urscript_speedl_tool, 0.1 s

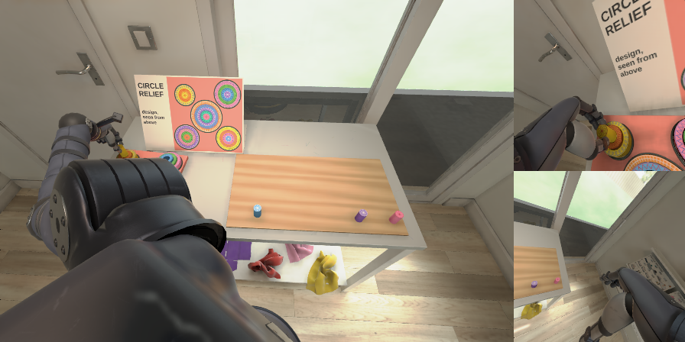R 405 262 143, 0 100 0, 76 0 66, 96, tips 15 -12 123, 21 106 124, 4 106 125, -13 107 122, -28 104 102. L -519 607 592, 7 100 4, 41 1 -91, 19, tips 15 -29 124, 24 -63 125, 6 -62 125, -10 -43 56, -22 -42 51. Base. Head 49 52. Camera 712, 0 79 62, 100 0 0

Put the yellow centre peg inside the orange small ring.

speedl(in_tool([0.000, 0.000, 0.000, 0.00, 0.00, 0.00]), a=5) # right
rq_move(0) # right
set_thumb([0.000, 0.000, 0.000]) # right
set_index([0.000, 0.000, 0.000]) # right
set_middle([0.000, 0.000, 0.000]) # right
set_ring([0.000, 0.000, 0.000]) # right
set_little([0.000, 0.000, 0.000]) # right
speedl(in_tool([0.007, 0.003, 0.002, 0.11, 0.04, -0.72]), a=5) # left
rq_move(245) # left
set_thumb([0.000, 0.000, 0.000]) # left
set_index([0.000, 0.000, 0.000]) # left
set_middle([0.000, 0.000, 0.000]) # left
set_ring([0.000, 0.000, 0.000]) # left
set_little([0.000, 0.000, 0.000]) # left
set_base([0.000, 0.000, 0.00])
set_head([0.00, 0.00])
